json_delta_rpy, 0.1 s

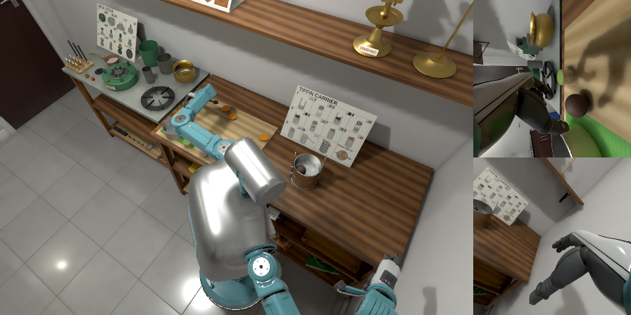R 381 -360 417, 23 13 -97, 84 48 26, 96, tips 15 -12 123, 21 106 124, 4 106 125. L -39 791 91, -62 -14 -77, 22 -98 0, 41, tips 15 -8 125, 15 -86 125, 6 -43 75. Base. Camera -19 -431 1296, 11 55 -83, 96 -27 -5

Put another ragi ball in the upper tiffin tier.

{"left": {"position": {"x": 0.1, "y": -0.1, "z": -11.9}}}
